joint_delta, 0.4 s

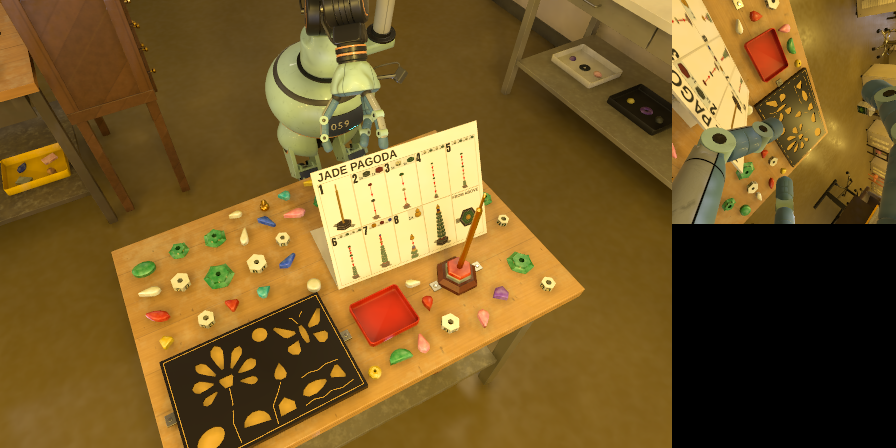R joints 22 -9 130 22 15 15, 423 -151 364, 59 -17 -79, 42 -77 48, 85, tips 0 -10 147, 66 39 147, -56 33 147. Torso joints 270. Base. Camera 1043 -511 1029, -55 26 -79, 45 89 -2

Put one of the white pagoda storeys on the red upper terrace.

R677583443839589017500t500500500i501500500m499500500 B500500500
